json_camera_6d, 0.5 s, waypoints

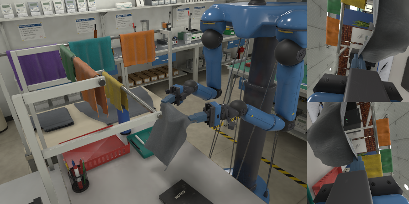R 56 1 1068, -66 39 -65, -7 -89 -46, 2. L 157 71 911, -95 20 -25, 6 89 45, 2. Base. Camera 834, -5 -89 -45
{"right": {"position": [0.056, 0.001, 1.068], "rotation": [0.750, 0.260, -0.608, -0.066, -0.885, -0.461], "gripper": 0.002}, "left": {"position": [0.157, 0.071, 0.911], "rotation": [-0.314, -0.409, 0.857, 0.064, 0.892, 0.448], "gripper": 0.002}, "base": [0.000, 0.000, 0.000]}

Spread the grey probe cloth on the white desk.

{"right": {"position": [0.068, 0.005, 1.088], "rotation": [0.743, 0.230, -0.628, -0.174, -0.840, -0.514], "gripper": 0.002}, "left": {"position": [0.170, 0.077, 0.931], "rotation": [-0.294, -0.442, 0.847, 0.173, 0.847, 0.502], "gripper": 0.002}, "base": [0.000, 0.000, 0.000]}
